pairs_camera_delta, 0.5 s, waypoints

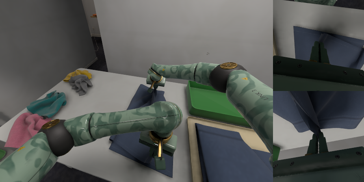R 133 -32 746, 15 33 93, -96 -18 22, 5. L 63 236 405, -6 81 58, -92 -27 29, 2. Base. Head -15 42. Camera 526, 0 -74 -67

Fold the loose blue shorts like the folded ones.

R: position x=+4 y=+14 z=+13 rotation rx=+0.2 ry=+2.0 rz=+1.3 grip=-2 | L: position x=+24 y=+43 z=+25 rotation rx=-2.1 ry=+0.0 rz=+0.7 grip=-1 | base forward=+0 left=+0 turn_left=+0.0
